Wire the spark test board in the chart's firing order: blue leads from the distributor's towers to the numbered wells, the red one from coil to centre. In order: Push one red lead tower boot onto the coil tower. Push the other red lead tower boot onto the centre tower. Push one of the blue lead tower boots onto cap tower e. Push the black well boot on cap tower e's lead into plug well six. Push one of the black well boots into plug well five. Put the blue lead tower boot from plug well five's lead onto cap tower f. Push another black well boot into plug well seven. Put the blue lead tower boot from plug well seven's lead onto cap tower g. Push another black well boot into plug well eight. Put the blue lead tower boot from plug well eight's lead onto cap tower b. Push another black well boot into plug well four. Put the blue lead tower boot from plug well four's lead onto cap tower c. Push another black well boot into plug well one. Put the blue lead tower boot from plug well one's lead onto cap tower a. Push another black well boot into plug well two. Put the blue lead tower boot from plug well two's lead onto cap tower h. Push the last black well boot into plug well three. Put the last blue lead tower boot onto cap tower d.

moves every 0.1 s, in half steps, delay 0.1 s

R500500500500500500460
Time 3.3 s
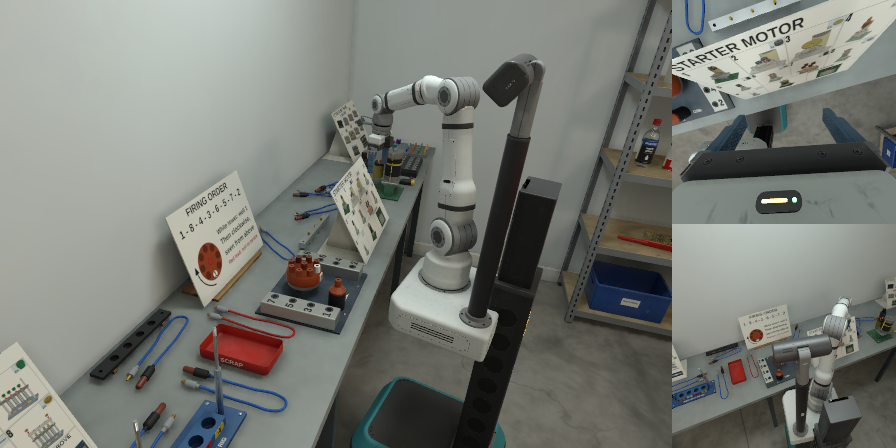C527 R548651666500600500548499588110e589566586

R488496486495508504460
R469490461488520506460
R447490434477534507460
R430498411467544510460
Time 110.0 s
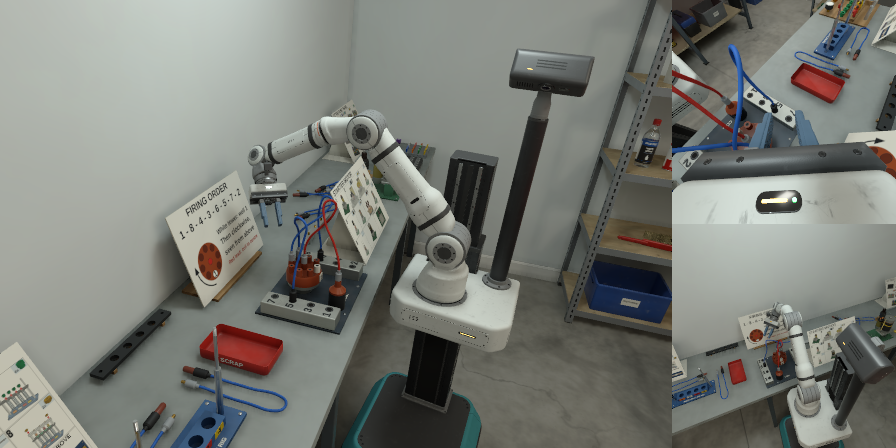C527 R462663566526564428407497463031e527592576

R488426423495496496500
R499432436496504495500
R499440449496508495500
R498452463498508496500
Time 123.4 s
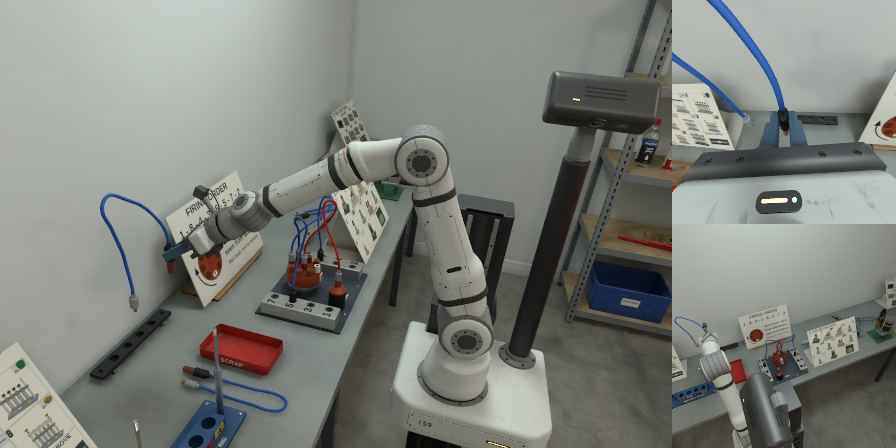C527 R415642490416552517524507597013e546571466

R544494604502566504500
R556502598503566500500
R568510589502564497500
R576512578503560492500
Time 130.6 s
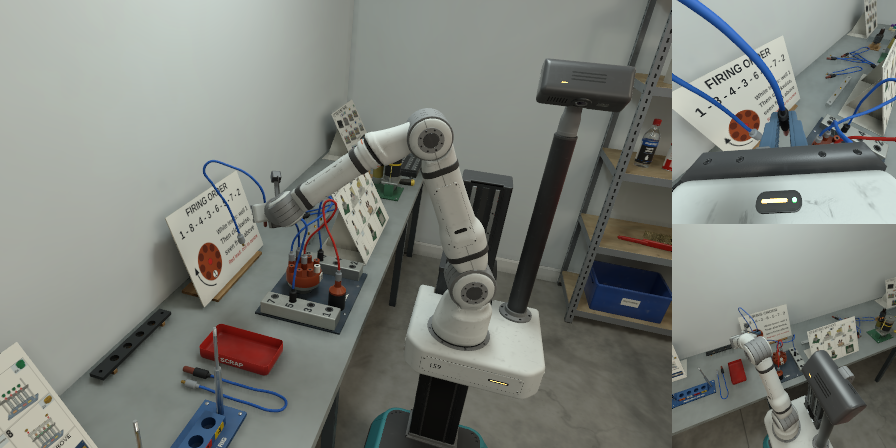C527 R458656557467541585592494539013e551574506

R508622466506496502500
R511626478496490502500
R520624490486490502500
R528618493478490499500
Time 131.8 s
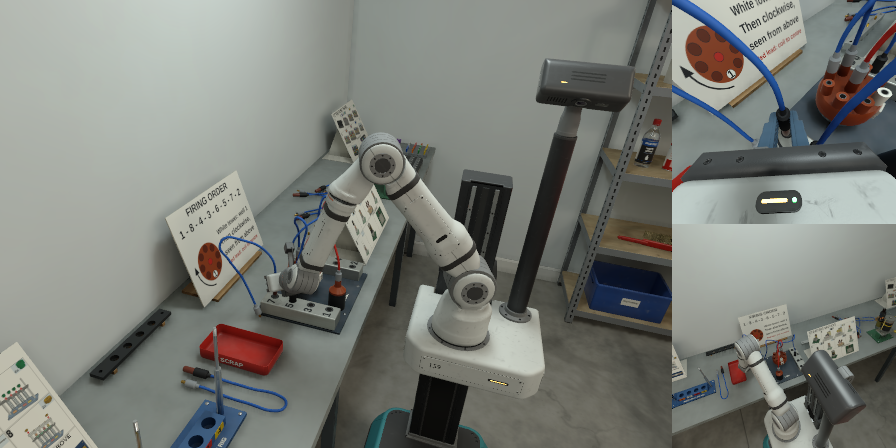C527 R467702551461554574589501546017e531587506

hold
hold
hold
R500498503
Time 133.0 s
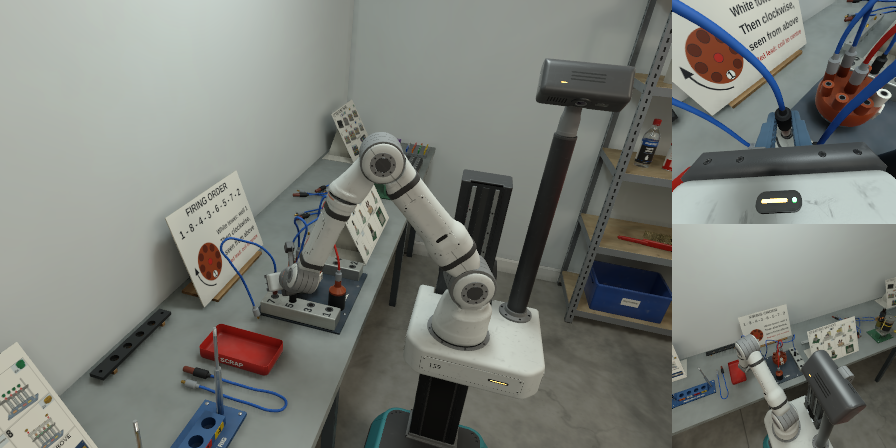C527 R467702551461554574589501546020e531587506

hold
hold
R499508502
R498516506
R498518506
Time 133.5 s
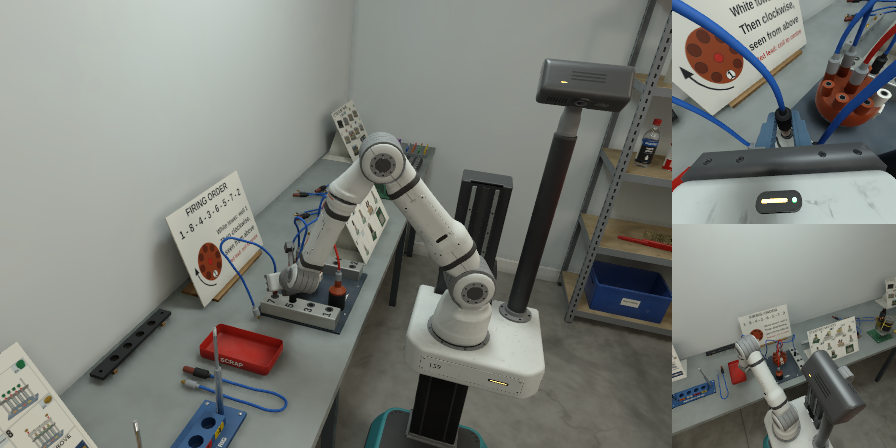C527 R467703551461554574589501546020e530588506

R500514503
R501512498
R501514498
R500510500
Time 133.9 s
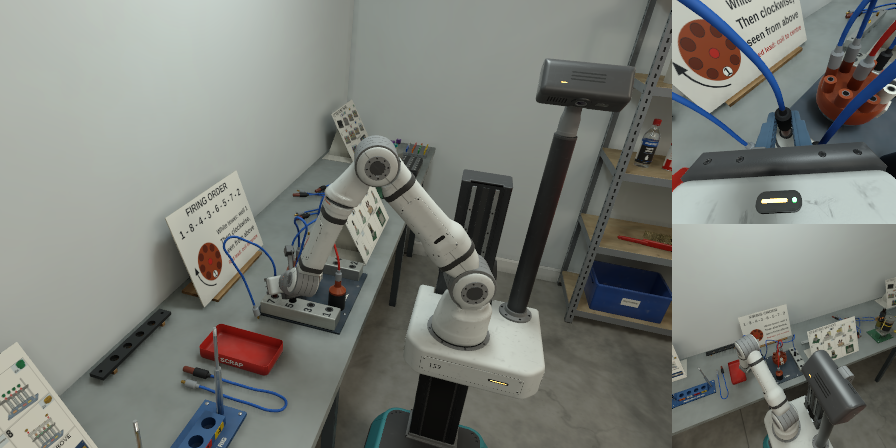C527 R467706552461554574589501546020e528590507

hold
hold
hold
hold
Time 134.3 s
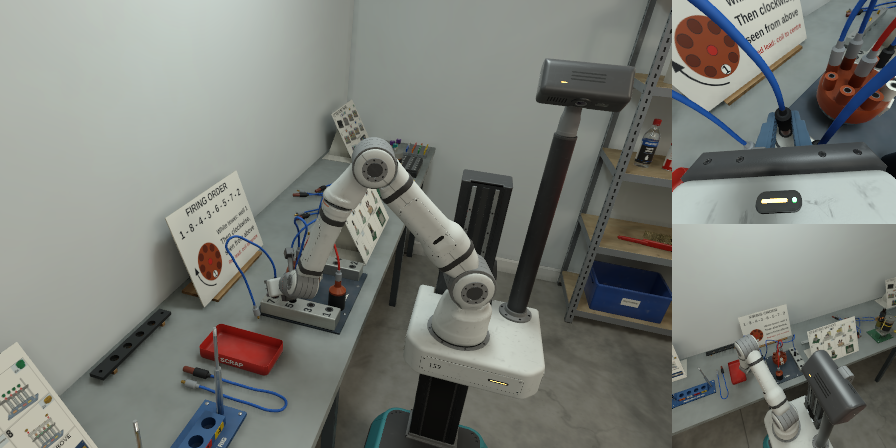C527 R467707552461554574589501546020e527591507

hold
R500508500
R500516500
R500522500
R501524498
R500528500
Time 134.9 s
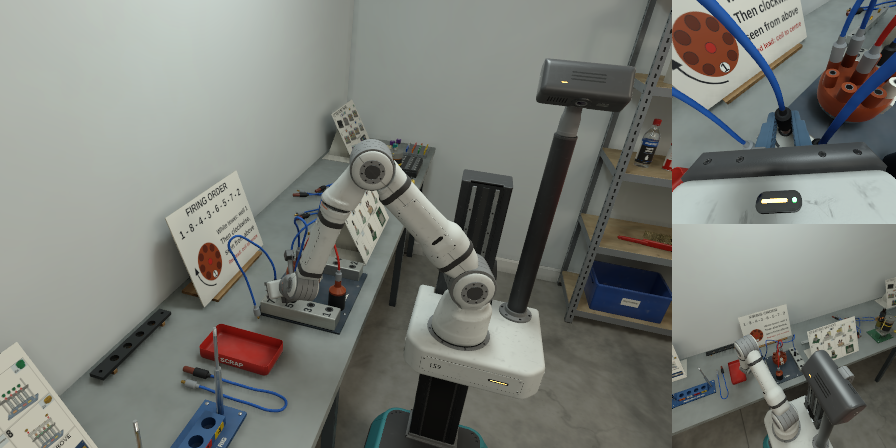C527 R467710552460554575589501546020e525593507

R499528502
R498536503497500498500
R498542503
R498530503
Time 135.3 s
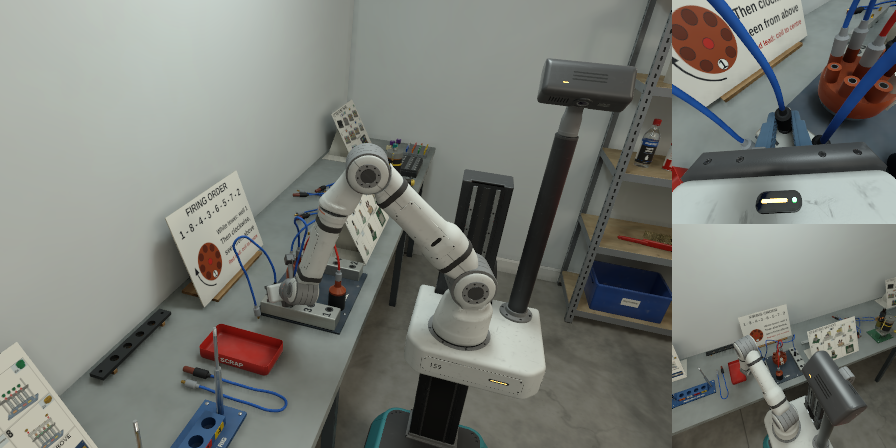C527 R466714552460553575589501546021e522596506

hold
R499510502
R500500500
R500498500
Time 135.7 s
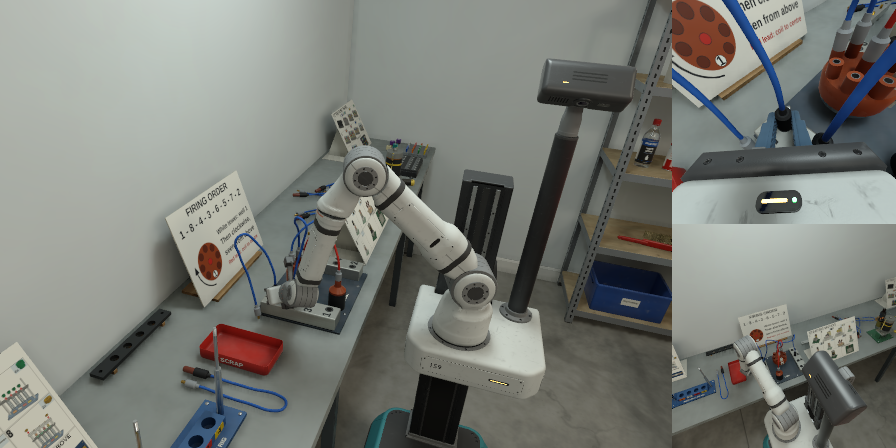C527 R466714552461553575589500546020e523595506

hold
R501496498
hold
hold
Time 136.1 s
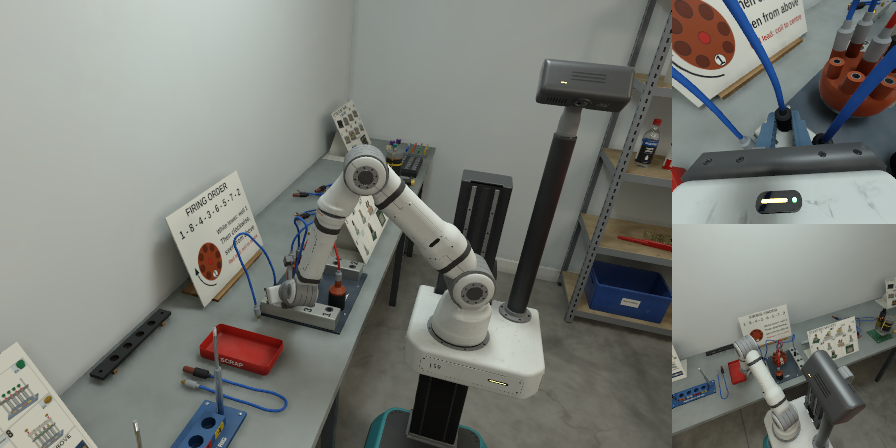C527 R466714552461554574589500546020e523595507

hold
R500498500
hold
hold
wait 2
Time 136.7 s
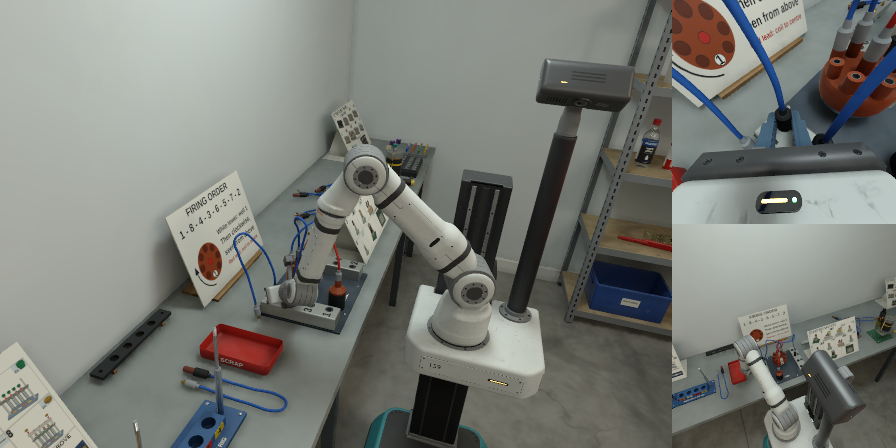C527 R466714552461554574589500546020e523595507

hold
hold
hold
R500500500500500500510
R500500500500500500509
R500498500
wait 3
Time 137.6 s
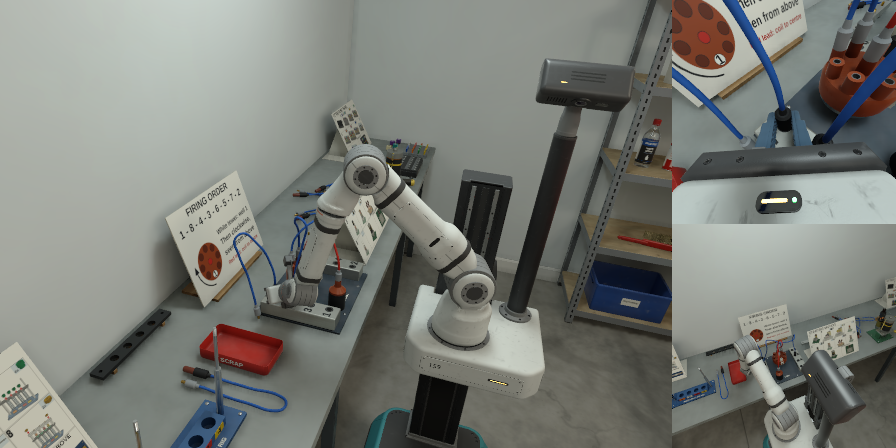C527 R466714552461554574589500546021e523595507

hold
hold
hold
R502500497
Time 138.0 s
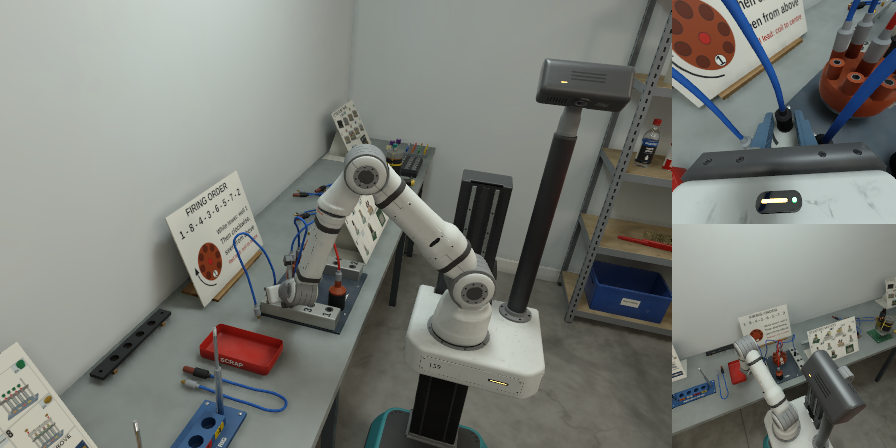C527 R466713552461554574589500546029e523595507

R504498495
R507490488
R513482477
R514476463494498505500
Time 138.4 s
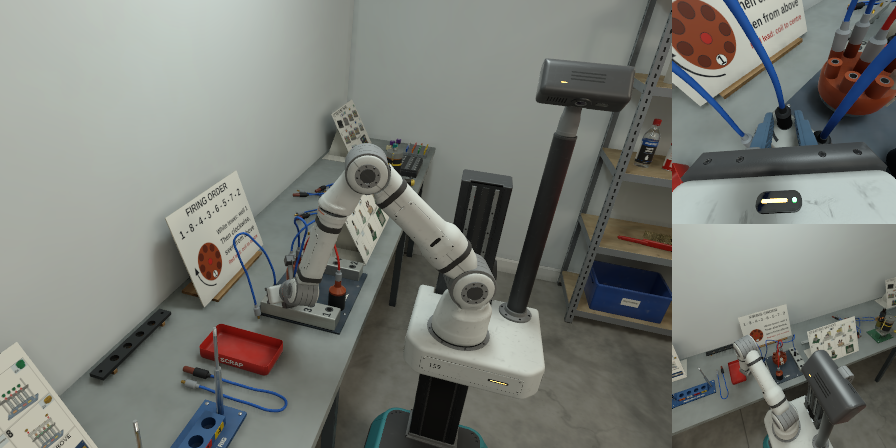C527 R468712549461554574589500546029e525593505

R508472453483492512500
R503476447468488519500
R500484444455486523500
R502492438445484519500
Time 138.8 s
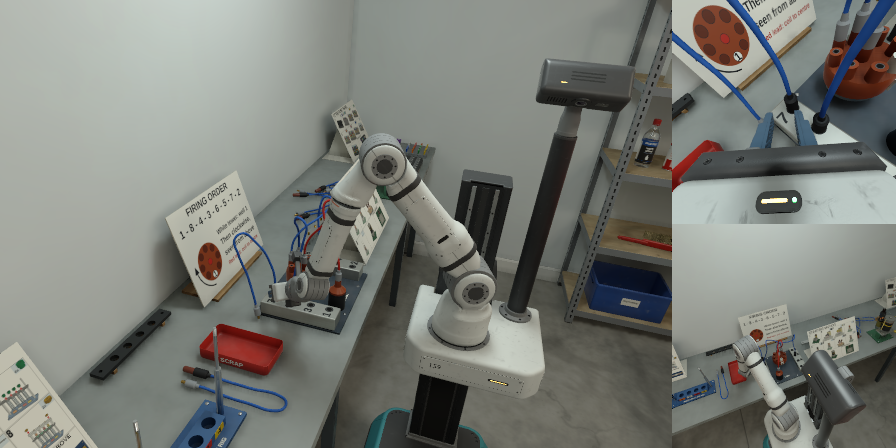C527 R469707539449562560584520550029e534585504

R506496429440484512500
R511496420439486504500
R512498411438486495500
R508498413443488482500
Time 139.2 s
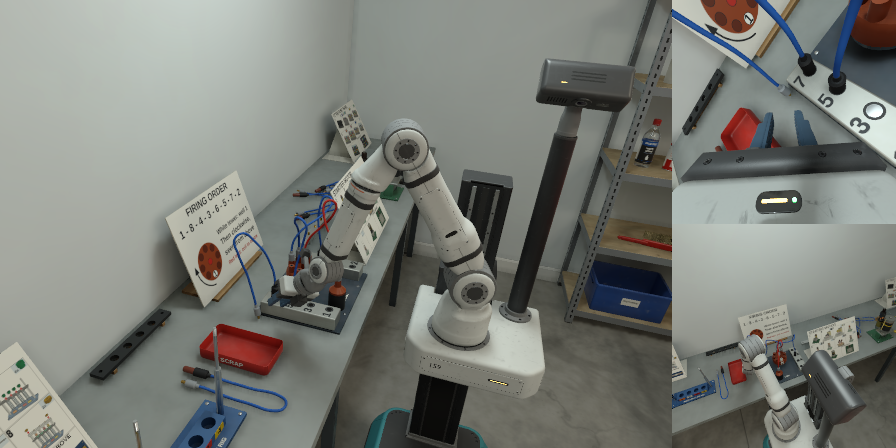C527 R470706523442577524578545545029e545577507

R499496422452490471500
R487492437466494472500
R485492463481496478500
R485494486495500484500
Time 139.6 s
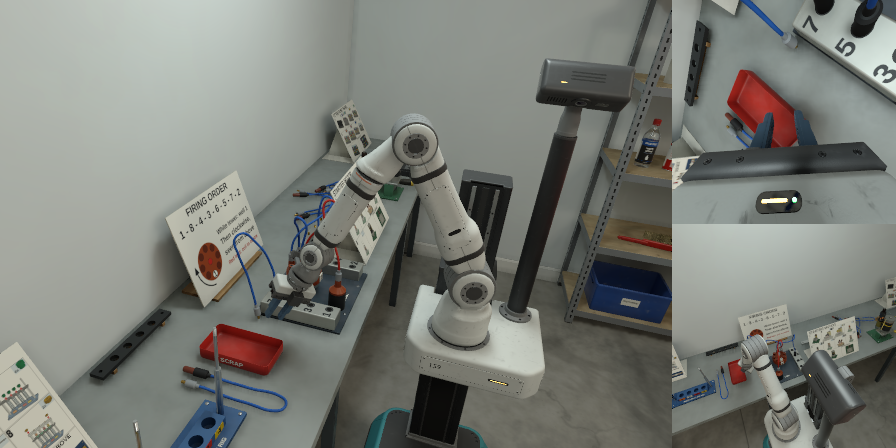C527 R469706511455590501583541538029e548576507

R486494499502502484500
R484496498504504485500
R485496496501502486500
R488498496501502486500
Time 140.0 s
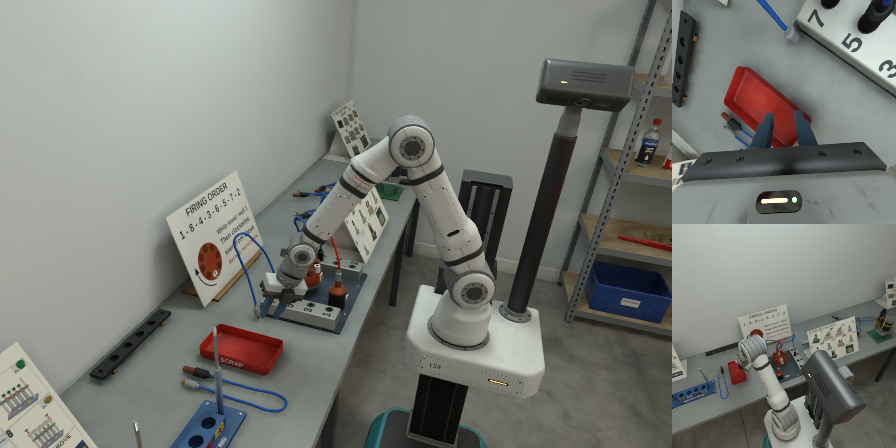C527 R467705510465594503588532537029e546577507

R477500507513506477500
R462504526528514466500
R458510546541522463500
R466518557547526468500
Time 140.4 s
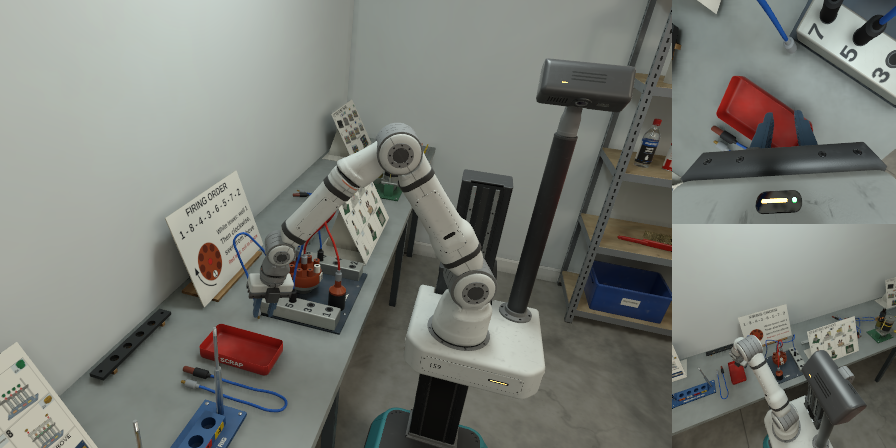C527 R460706515486597520595507532029e536584504

R476524557552524474500
R479528554555522481500
R480526545550518488500
R485522539543514493500
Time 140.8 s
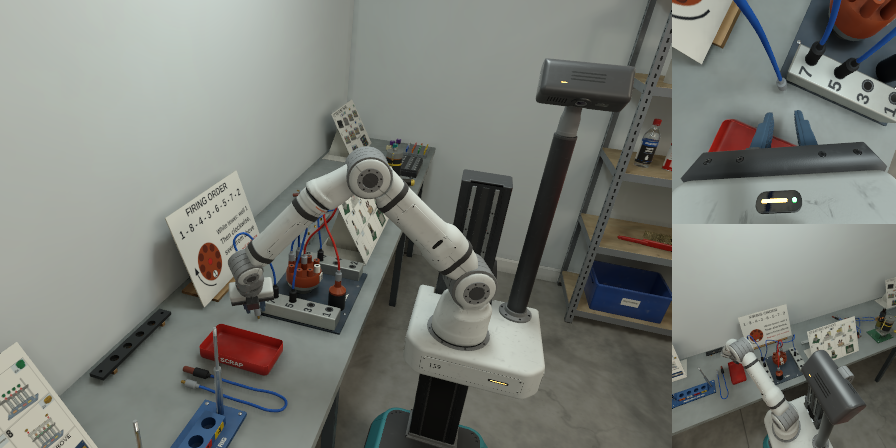C527 R456710526505584554598485514029e521598499

R490520533532510497500
R494522528524506498500
R498516519513504500500
hold
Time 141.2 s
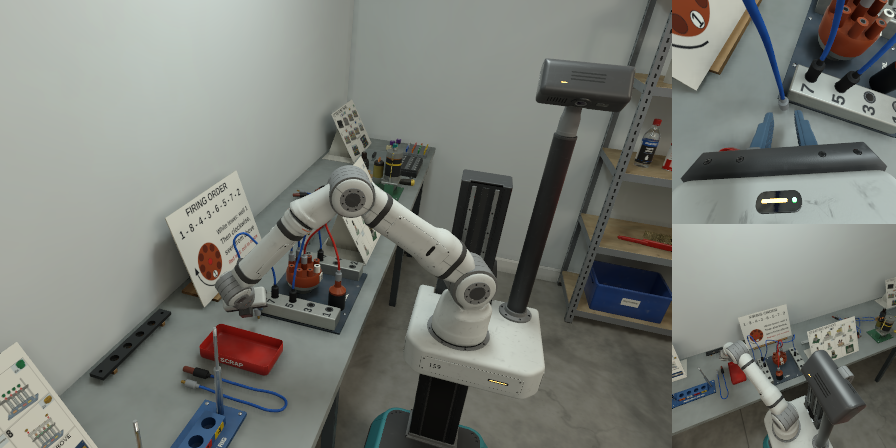C527 R454715532510573567598481506029e514606497

R499500502502500501500
R500500500
hold
hold
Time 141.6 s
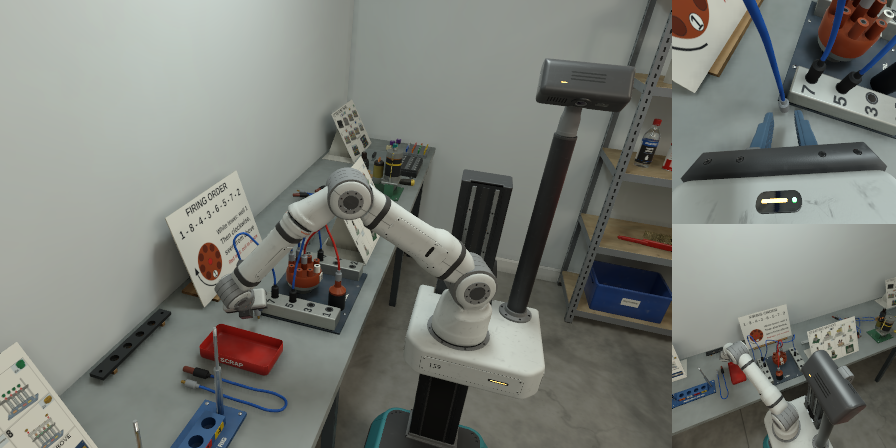C527 R454715532510573568598482506029e514606497

hold
R497518520498500499500
R497534540
R498542546
R502532534
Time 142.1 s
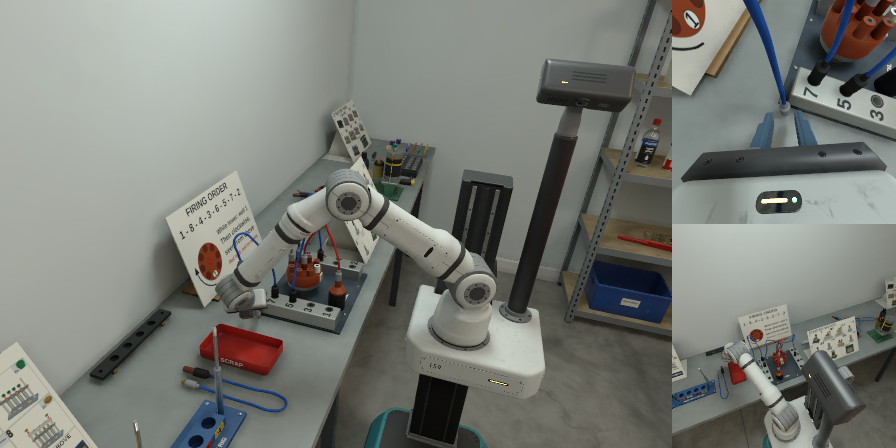C527 R454719537510573567598481506029e512609501

R504524521
R502516514
hold
R501504506
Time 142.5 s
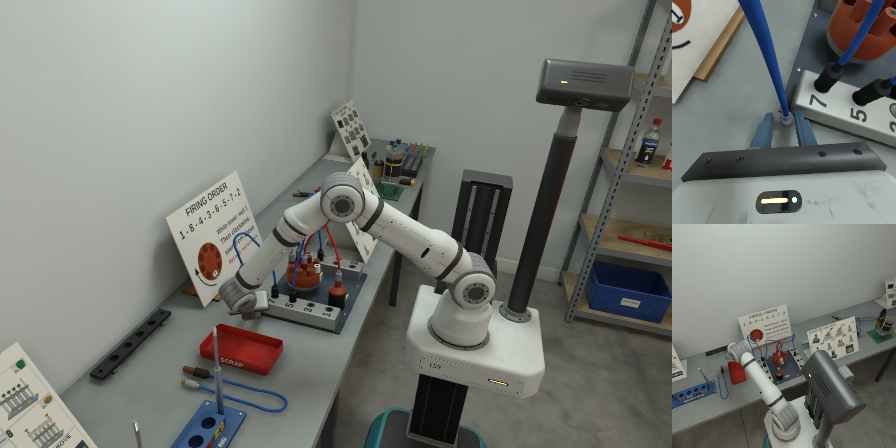C527 R454723540510573567598481506030e510611502

hold
R501504506500500500471
hold
hold
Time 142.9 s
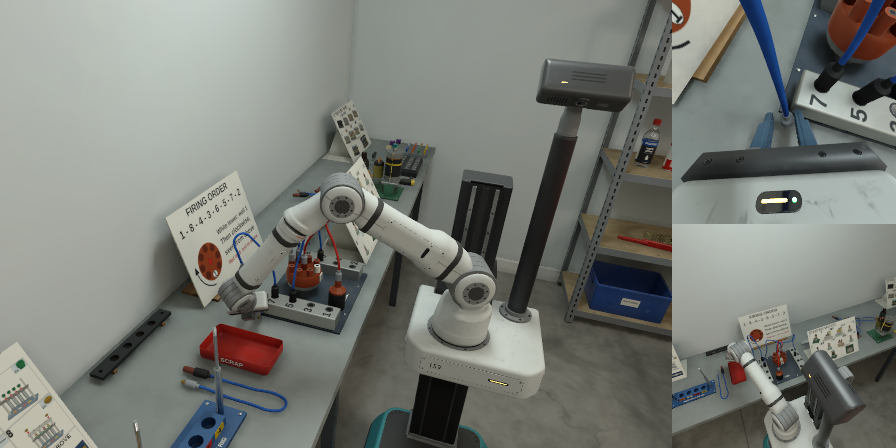C527 R454723541511573567598481505020e510611502

hold
hold
hold
hold
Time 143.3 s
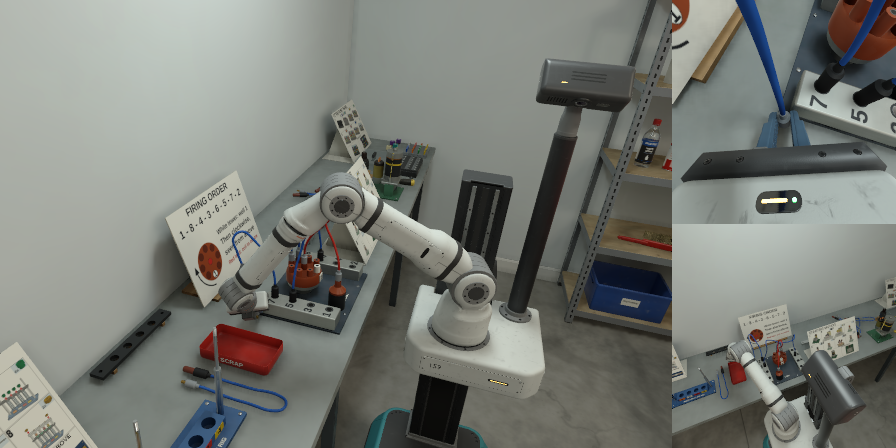C527 R454723541511573567598481505017e510611502

hold
hold
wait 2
R498476503500498500500
R497450500498496499500
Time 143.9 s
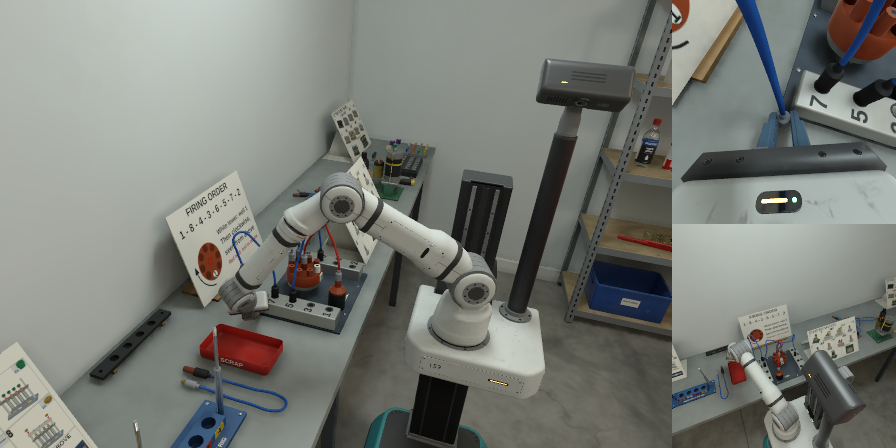C527 R454723541511573567598481505017e511611503

R508422489496486495500
R527414471497474488500
R555420451496460482500
R579434442496454479500
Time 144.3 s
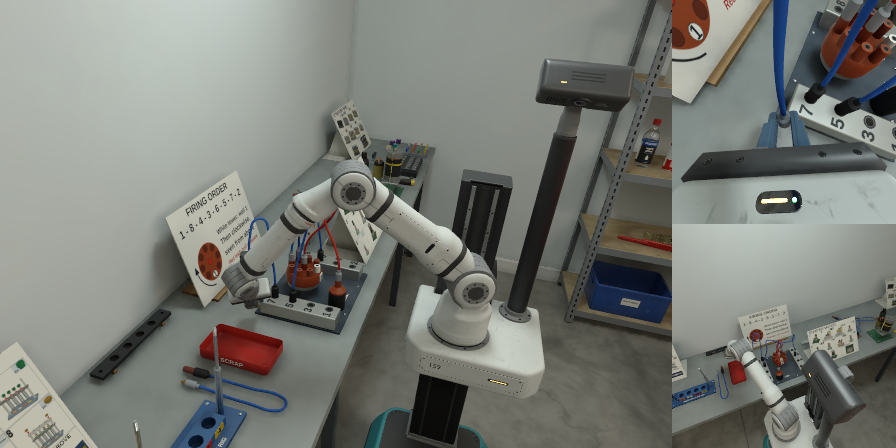C527 R457708537506574567595476519017e522596500

R599444452496456479500
R609446470496464479500
R615448495498478483500
R617446514501492488500
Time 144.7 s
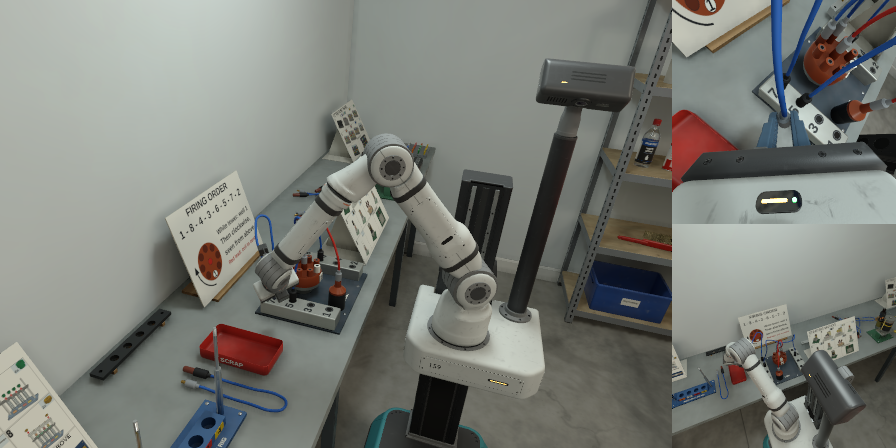C527 R477697529497576565582464546017e542580498

R614446532504504495500
R612448545504514498500
R612450555504522501500
R610454561504526501500
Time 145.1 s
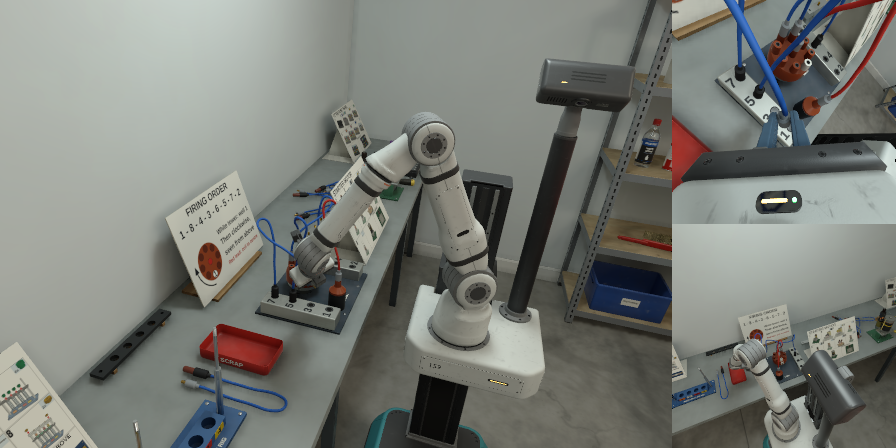C527 R500686536501575566582461542017e561570502

R607462567502528504500
R604474574498528506500
R594492582491520508500
R576510588484508508500
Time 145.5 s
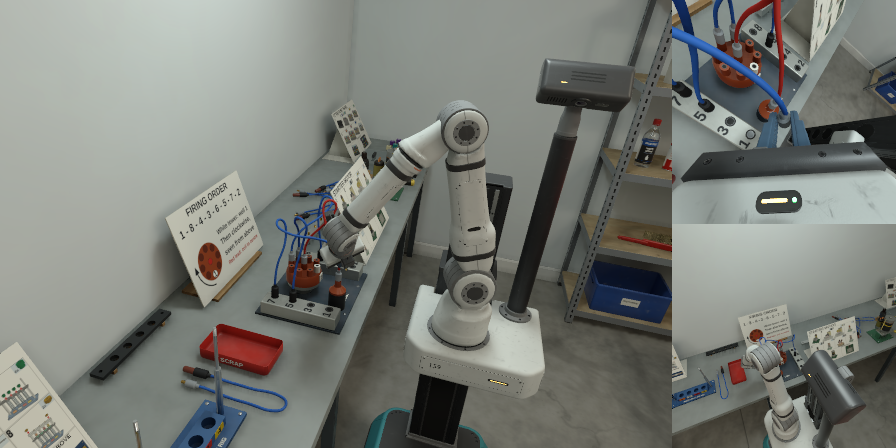C527 R522680549510576565589464528017e579565507

R542532587477486510500
R511546581473468512500
R484548571475454516500
R470544563477446520500
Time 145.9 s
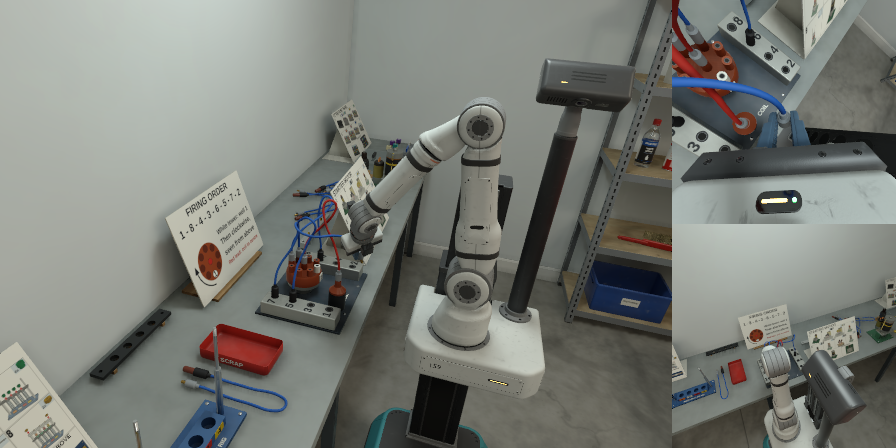C527 R529687566498586552587476544017e584565511

R463534552483440522500
R462526546488440526500
R460512540494440531500
R459502537499440534500
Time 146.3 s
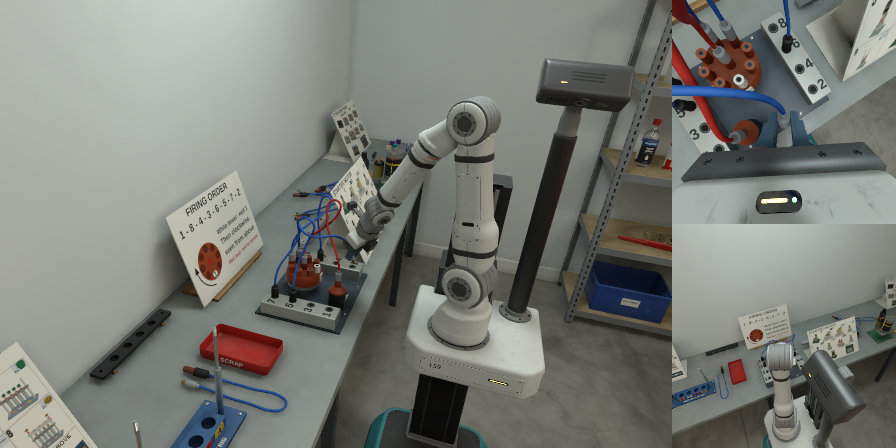C527 R522694576466588534564495577017e581566520

R458492536506442538500
R453486535511446541500
R432484536514456538500
R411488535513466533500
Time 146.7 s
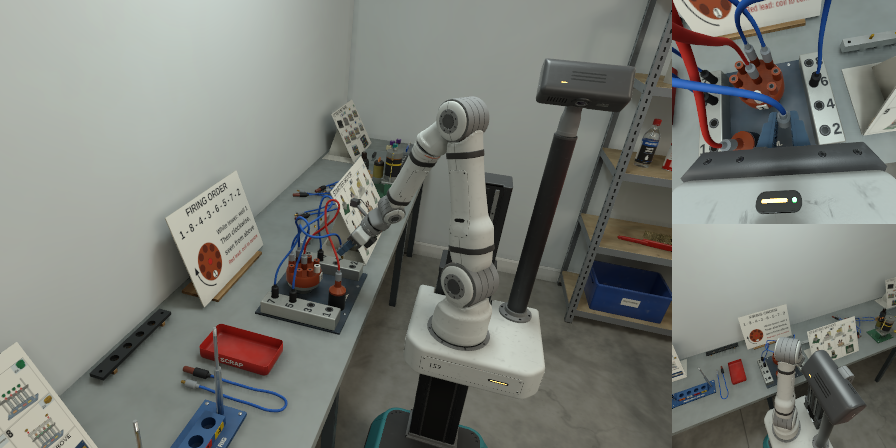C527 R513692583434573518528502596017e577570534

R403498529509480522500
R411506518
R431508508
R450506502
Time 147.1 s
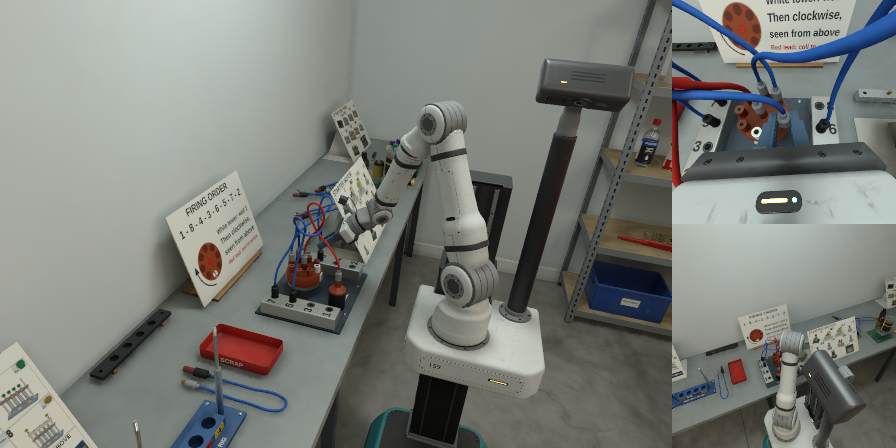C527 R495692588424563512516500599017e567575542

R473502502
hold
hold
hold
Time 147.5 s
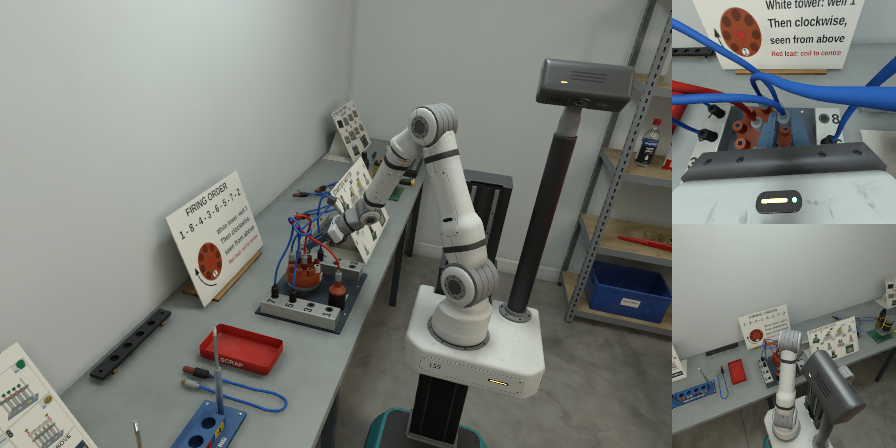C527 R490693589424563513517500599017e565576543

R500500500
hold
R500502500
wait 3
R498510499
R497518498500500497500
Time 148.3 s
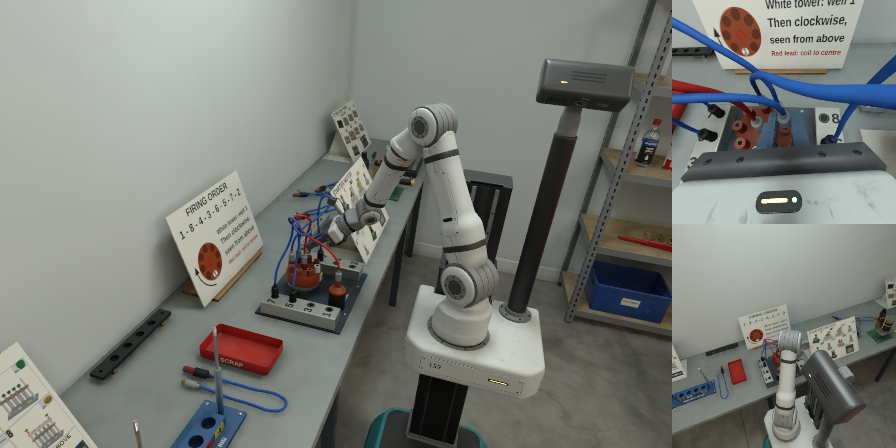C527 R490693589424563513517500599017e565577543

R497520498
R500516500
R502514501
R500514500
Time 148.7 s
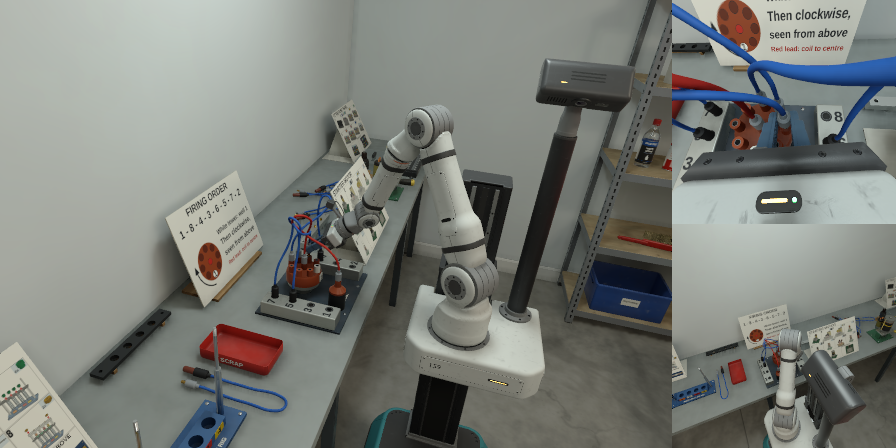C527 R490697588424564513516500599017e563578545

hold
R500506500
hold
hold
R500516500
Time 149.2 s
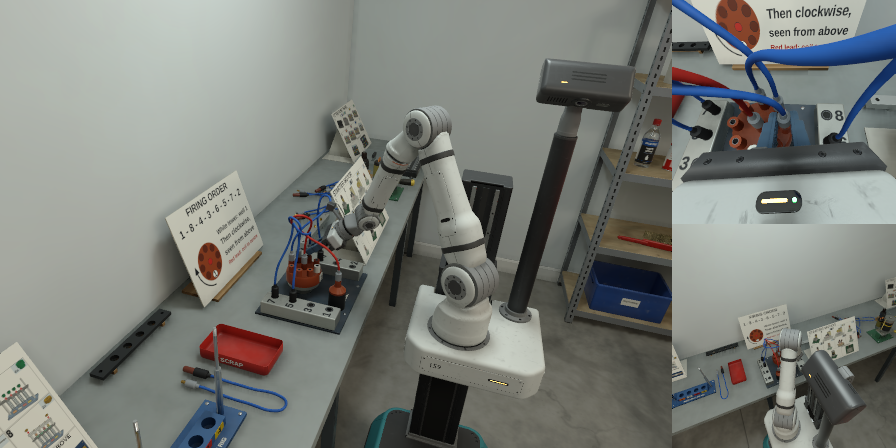C527 R490698588424564513516500599017e562579546

R498526499
R497532500
R494532501
R494532501
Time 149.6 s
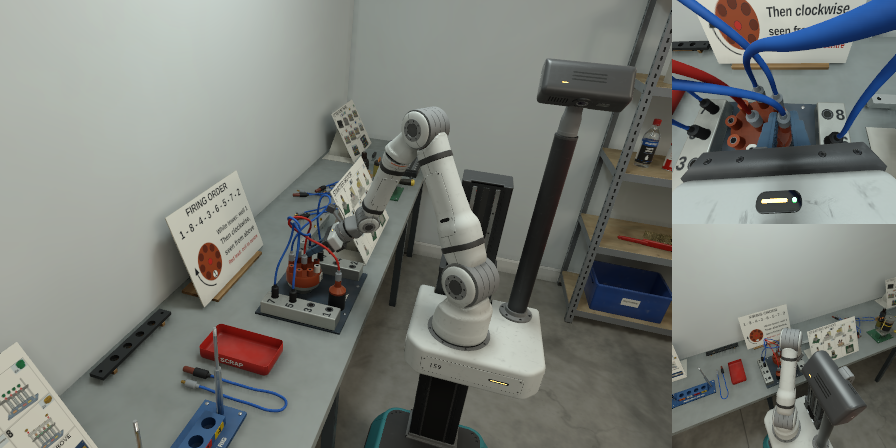C527 R490700588423563513516500599018e561580548

R494526501
R497514500
R500502500
R500500500
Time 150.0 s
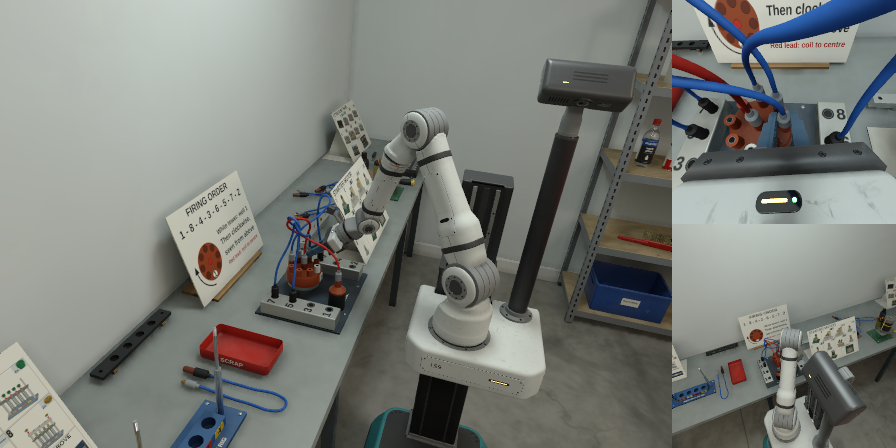C527 R490700588423563513516500599017e561580547

hold
hold
R501498498498500499510
R500500500500500500509
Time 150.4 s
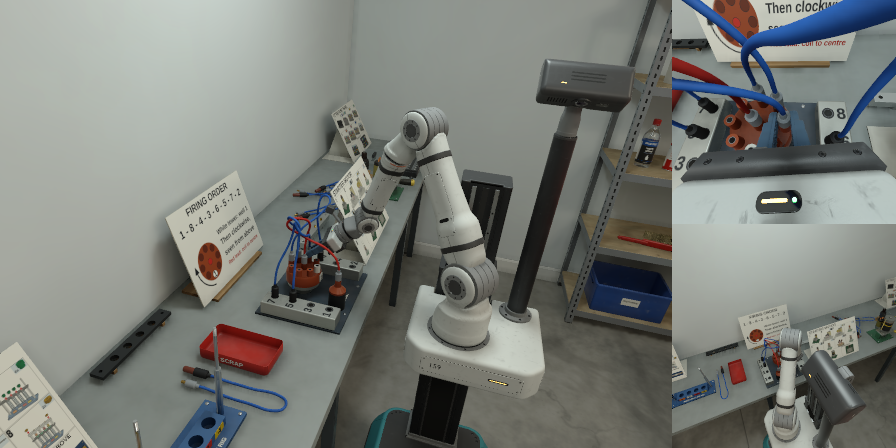C527 R490700588424564513516500599017e561580547

R500500500500500500500
hold
hold
R503496500
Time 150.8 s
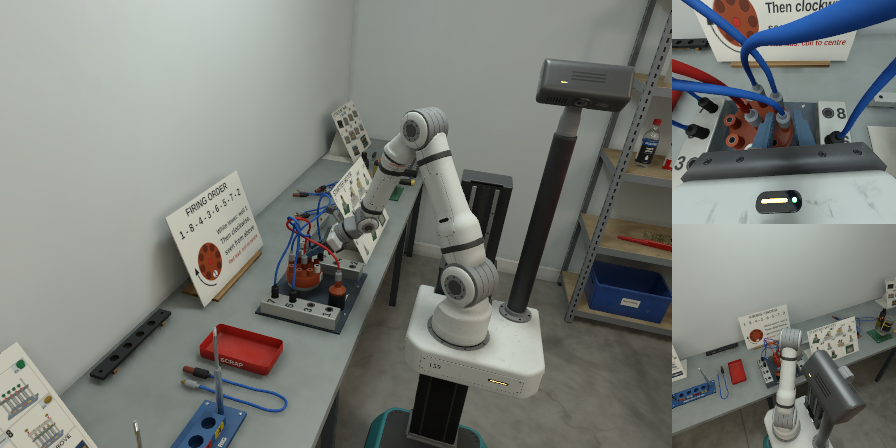C527 R490700588424564513516500599026e561580547

R507492498
R518484496
R529476495
R540466493
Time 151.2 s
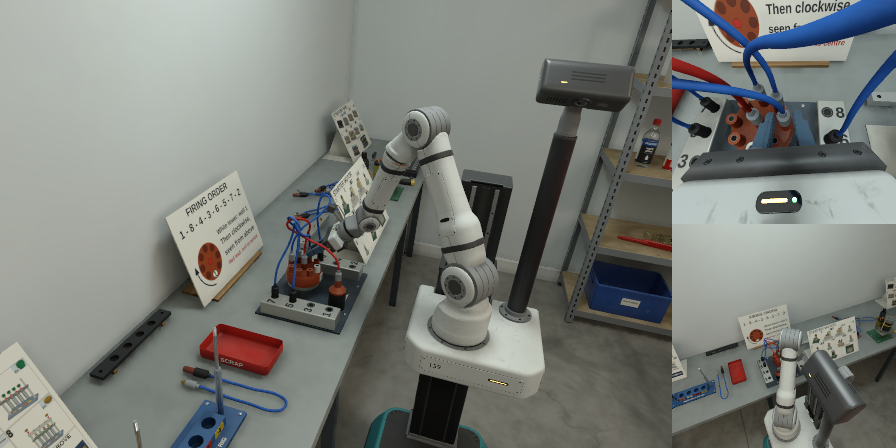C527 R492698588424564513516500599026e564578545

R549458492
R557452491
R561446489
R561440483503496500500
